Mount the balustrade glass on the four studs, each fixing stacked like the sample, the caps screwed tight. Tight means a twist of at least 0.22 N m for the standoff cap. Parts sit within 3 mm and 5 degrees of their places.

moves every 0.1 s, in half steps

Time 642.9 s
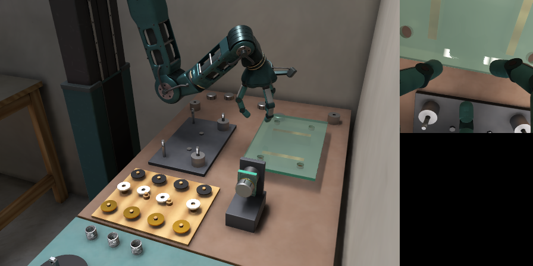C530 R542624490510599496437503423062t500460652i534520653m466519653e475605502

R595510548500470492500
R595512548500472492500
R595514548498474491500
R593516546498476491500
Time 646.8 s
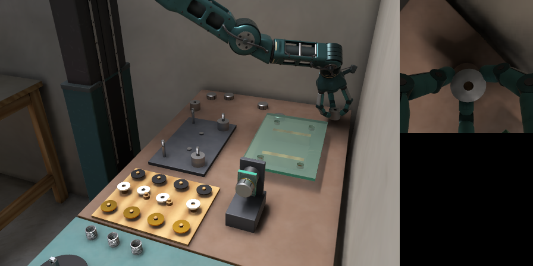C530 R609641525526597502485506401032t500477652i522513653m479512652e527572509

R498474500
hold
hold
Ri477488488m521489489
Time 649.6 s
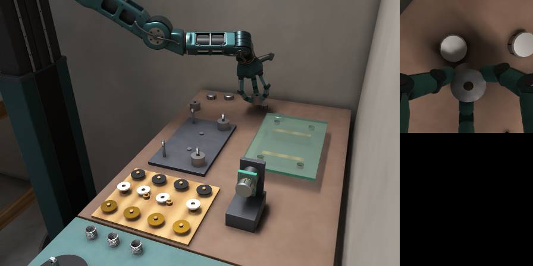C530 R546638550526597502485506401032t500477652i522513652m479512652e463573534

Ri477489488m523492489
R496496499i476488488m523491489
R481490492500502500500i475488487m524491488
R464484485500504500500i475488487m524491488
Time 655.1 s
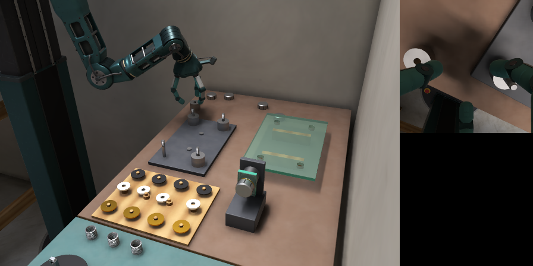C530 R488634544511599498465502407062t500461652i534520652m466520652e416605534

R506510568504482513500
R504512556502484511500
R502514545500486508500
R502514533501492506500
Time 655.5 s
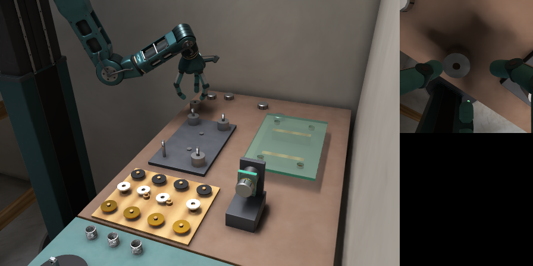C530 R489637557502600499477500403062t500461652i534520652m466520652e422603537

R502514521501496504500
R500508510
hold
hold
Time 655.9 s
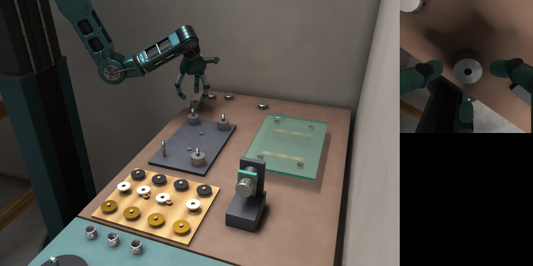C530 R489639560500600500478500402062t500461652i534520652m466520652e423603538

hold
R502518498t500504500i496498500m504498500
R504536499
R504538499m504498500
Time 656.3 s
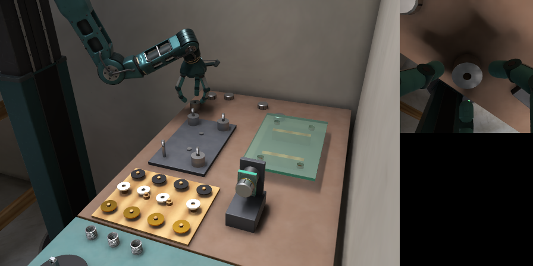C530 R490643560500600500478500402056t500464652i532518652m468518652e422603538

R502528500500498500500t500504500i496498500m504498500
R500518500i496498500m504498500
Rt500504500m504498500
R500504500t500504500i496498500m504498500
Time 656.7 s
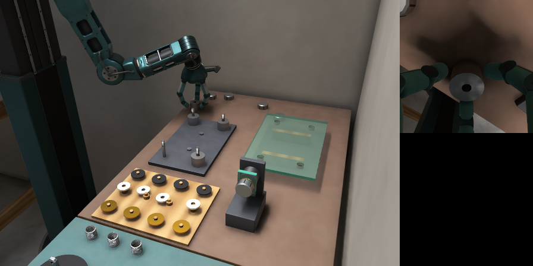C530 R490647559500600500479500402047t500468652i528516652m472516652e422603538

Ri496498500m504498500
Rt500504500m504498500
Rt500504500i496498500m504498500
Ri496498500m499500500
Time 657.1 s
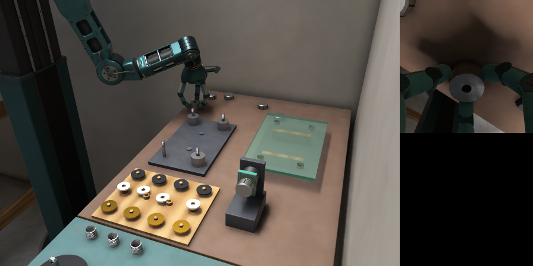C530 R490647559500600500479500402039t500472652i524514652m475514653e422603538

R500500500t500504501m499500500
Ri501500500
Rt500499500i499500500m501499500
Rt500504498i493496497m508495497
R498496500t500507496i488493495m512493495
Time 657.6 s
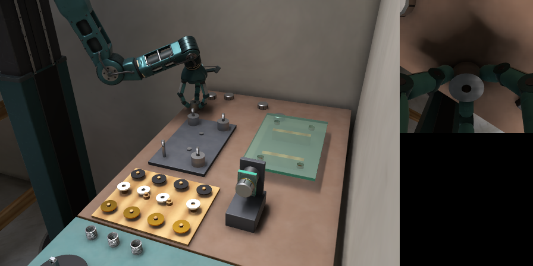C530 R490647559500600500479500402036t500474652i522513652m476514653e422603538

R498478498500502500500t500509496i487492494m513492494
R498460491500504500500t500511496i486492494m514492494
R494450468500512500500t500513495i485491493m516491493
R486448444500520500500i484490492
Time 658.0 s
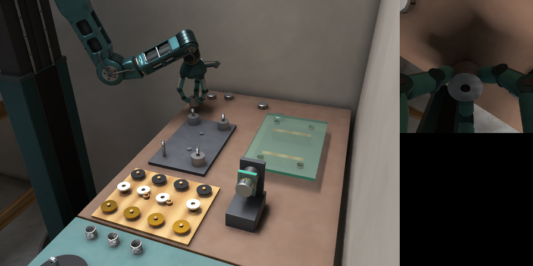C530 R489640556500600500475500403033t500475652i520512652m478513652e422603537

R479450425500528500500t500515493i482489490m518489491
R475454414500534500500t500516493i480488489m520488490
R476458410500536500500m519488490
R476462410500538500500i481488490m519488490
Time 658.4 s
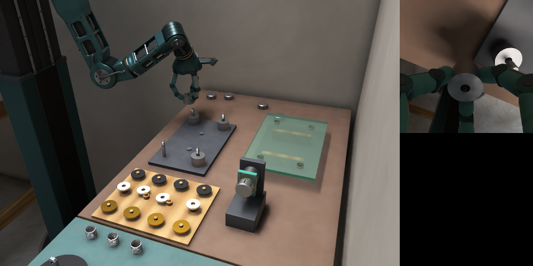C530 R484630538500600501452501412032t500475652i520512652m478513652e418604532

R474464410500540502500
R475466408500540502500
R475468406498542500500
R475470406498542502500
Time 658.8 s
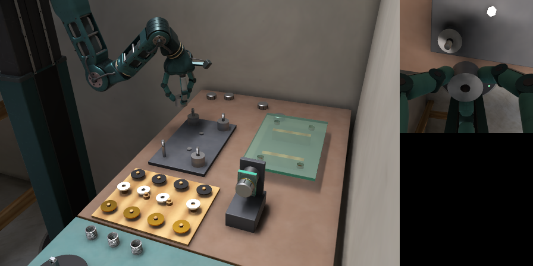C530 R478623518501600501428501431032t500475652i520512652m478513652e416604527

R475472404500542502500
R475474404500542500500
R475476406498542500500i481488490m519488491
R477480408498540502500i481488490m519488491
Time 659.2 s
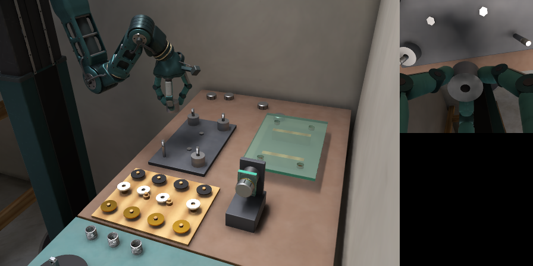C530 R473617497501600501409501458032t500475652i520512652m478513652e417603519

R477486416498534502500i481487490m519488491
R479490425498530500500i481487490m519487490
R483496438498524500500i481487490m519487490
R487502451500518500500i482487489m519487490
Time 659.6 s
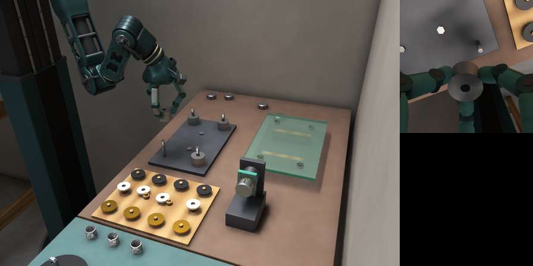C530 R468616480501600501402501480032t500475652i520512652m478513652e417601513

R492508468500512500500i482487489m518487490
R493512480498508500500i482487489m518487490
R497508493i482487490m518487490
Ri482487490m518487490
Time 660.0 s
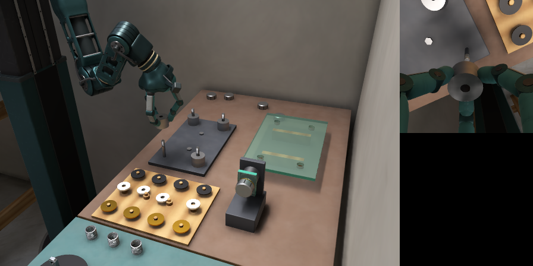C530 R467618475501600500401501486032t500475652i520512652m478513652e415601512

R500498500i482487490m518487490
Ri482487490m518487490
R498508500i482487490m518487490
R498542500i482487490m518487490
